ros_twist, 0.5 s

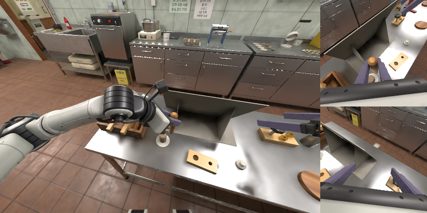R 417 -457 214, 68 19 -71, 26 -97 -1, 128. L 423 -59 202, 38 -58 -72, -84 -54 -1, 28. Base. Head 0 45. Camera 152 0 548, 71 0 -70, 0 -100 0

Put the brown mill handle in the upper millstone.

right_twist: {linear: {x: 0.000, y: 0.000, z: 0.000}, angular: {x: 0.00, y: 0.00, z: 0.00}}
right_gripper: {position: 0.128}
left_twist: {linear: {x: 0.126, y: 0.183, z: 0.105}, angular: {x: -0.02, y: 0.01, z: 0.38}}
left_gripper: {position: 0.000}
cmd_vel: {linear: {x: 0.000, y: 0.000}, angular: {z: 0.000}}
head: {pan: 0.00, tilt: 0.00}
